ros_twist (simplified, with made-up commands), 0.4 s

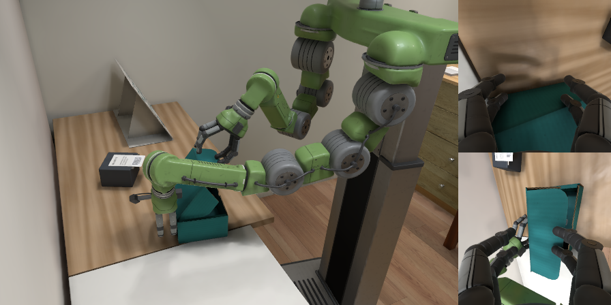R 476 -1 219, 60 0 -80, -80 1 -60, 60, tips 18 -38 147, 18 38 146, -18 38 147, -18 -38 146. L 622 53 52, -1 -41 -91, -2 -91 41, 96, tips 19 56 147, 18 -56 146, -18 -56 147, -18 56 146. Base. Camera 670 936 773, -23 -84 -50, -97 25 2

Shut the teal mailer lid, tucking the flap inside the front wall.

right_twist: {linear: {x: 0.031, y: -0.001, z: -0.081}, angular: {x: 0.00, y: 0.14, z: 0.00}}
right_gripper: {position: 0.060}
right_thumb: {thumb_x: 0.000, thumb_y: 0.000, thumb_z: 0.000}
right_index: {index_x: 0.000, index_y: 0.000, index_z: 0.000}
right_middle: {middle_x: 0.000, middle_y: 0.000, middle_z: 0.000}
right_ring: {ring_x: 0.000, ring_y: 0.000, ring_z: 0.000}
left_twist: {linear: {x: -0.001, y: 0.000, z: 0.001}, angular: {x: 0.00, y: 0.00, z: 0.00}}
left_gripper: {position: 0.096}
left_thumb: {thumb_x: 0.000, thumb_y: 0.000, thumb_z: 0.000}
left_index: {index_x: 0.000, index_y: 0.000, index_z: 0.000}
left_middle: {middle_x: 0.000, middle_y: 0.000, middle_z: 0.000}
left_ring: {ring_x: 0.000, ring_y: 0.000, ring_z: 0.000}
cmd_vel: {linear: {x: 0.000, y: 0.000}, angular: {z: 0.000}}
